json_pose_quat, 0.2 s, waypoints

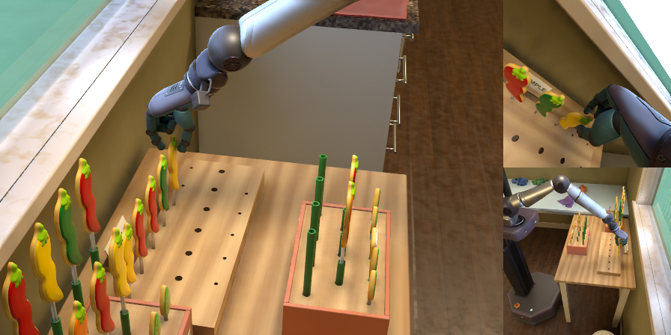R 756 192 171, 2 -12 -99, 99 16 0, 12, tips 15 28 124, 15 66 125, 6 43 74, -10 40 66, -21 39 59. Base. Camera 250 1181 863, 28 -78 -56, -94 -34 2
{"arm": {"position": [0.756, 0.192, 0.171], "rotation": [0.045, 0.647, 0.760, -0.037], "gripper": 0.012, "thumb": [0.015, 0.028, 0.124], "index": [0.015, 0.066, 0.125], "middle": [0.006, 0.043, 0.074], "ring": [-0.010, 0.040, 0.066], "little": [-0.021, 0.039, 0.059]}, "base": [0.000, 0.000, 0.000]}

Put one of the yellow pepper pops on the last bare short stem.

{"arm": {"position": [0.756, 0.192, 0.170], "index": [0.015, 0.067, 0.125]}}
